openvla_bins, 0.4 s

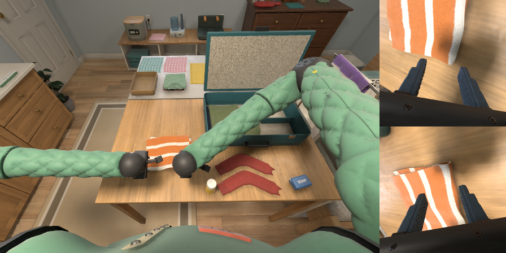R -16 176 776, 0 22 97, 1 97 -22, 50. L -202 178 776, 0 22 98, 1 98 -22, 50. Base. Head 0 52. Camera 1620, -1 -62 -79

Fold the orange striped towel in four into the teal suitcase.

128 125 130 126 130 133 116 128 127 128 126 127 124 116 128 128 128 128 128
